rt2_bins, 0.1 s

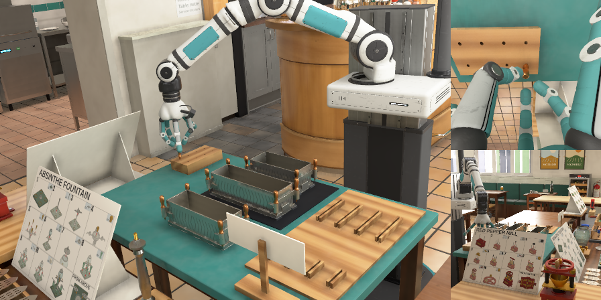R 467 -527 944, 0 0 -100, 50 -87 0, 24, tips 0 -20 147, 111 -36 131, 12 16 146, -12 16 146, -113 -37 129. Base. Camera 1520 599 1497, -70 -61 -37, -62 78 -9

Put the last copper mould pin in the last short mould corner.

0 128 128 123 128 128 128 223 128 130 128 128 128 128 126 126 128 130 126 128 128 128 128 128 128 128
